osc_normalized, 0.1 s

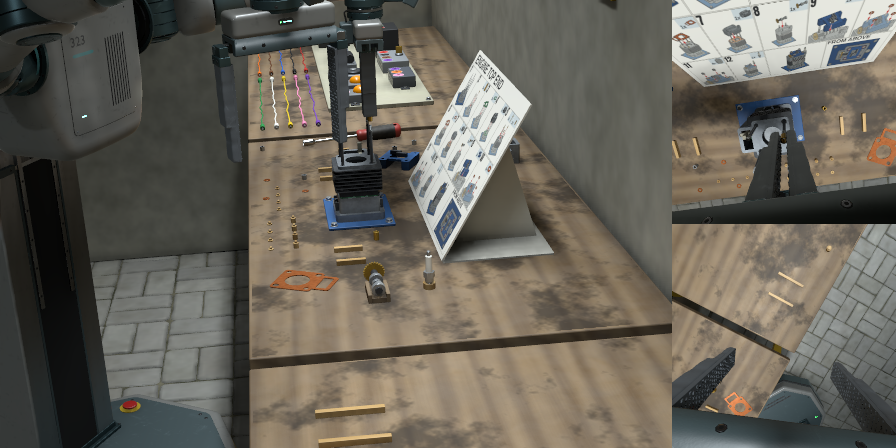R 732 -405 348, 0 1 -100, -64 -77 0, 128. L 559 204 215, 0 0 -100, 50 -86 0, 9. Base. Camera 1372 -1529 734, -43 83 -36, 90 44 -6

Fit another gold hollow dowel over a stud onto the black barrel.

[0.000, 0.000, 0.000, 0.000, 0.000, 0.000, -1.00, 0.000, 0.000, -0.012, 0.000, 0.000, 0.000, 1.00, 0.000, 0.000, 0.000]
